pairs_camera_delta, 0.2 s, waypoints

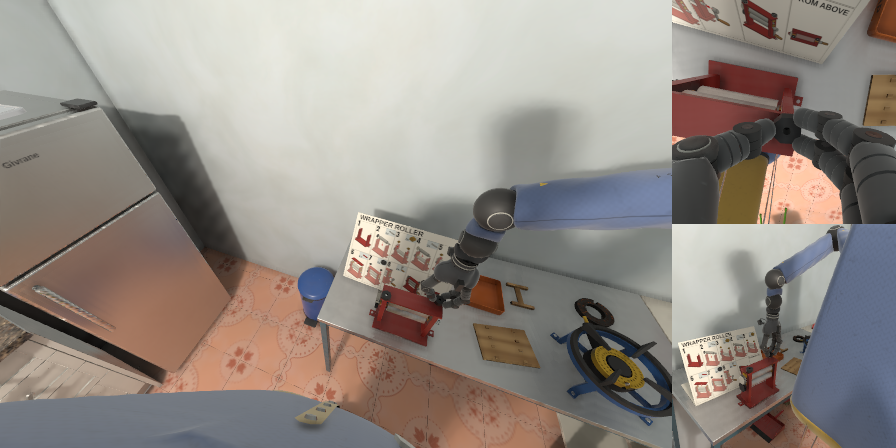R 328 233 707, -2 73 68, 97 17 -15, 17, tips 0 -20 176, 15 18 177, -15 20 178. Camera 878, 0 -72 -70

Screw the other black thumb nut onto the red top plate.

position x=+1 y=+1 z=+1 rotation rx=+0.0 ry=+17.5 rz=+16.5 grip=-15 thumb thumb_x=+0 thumb_y=+31 thumb_z=-16 index index_x=+0 index_y=-23 index_z=-10 middle middle_x=+0 middle_y=-25 middle_z=-10
